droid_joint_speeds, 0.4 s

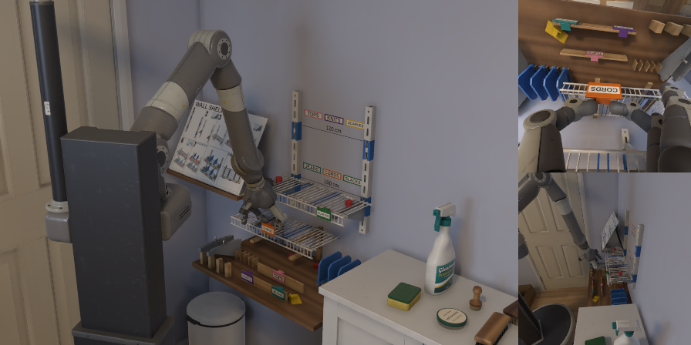R joints 15 49 -6 117 -2 -11 -73, 588 -209 221, 37 -18 -91, 46 89 1, 16, tips 0 -23 158, 30 101 174, 0 17 160, -30 100 174. Torso joints 930. Base. Camera -1366 -697 1131, 91 25 -34, 26 -97 0

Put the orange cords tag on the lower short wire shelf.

[0.36, -0.55, 0.19, 0.14, -0.34, 0.43, -0.14, 0.99, 0.000, 0.005, -0.002, 0.000, 0.000, 0.000, 0.000, -0.005, -0.002, 0.000, -0.003, 0.001, 0.000, 0.000, 0.000, 0.000]
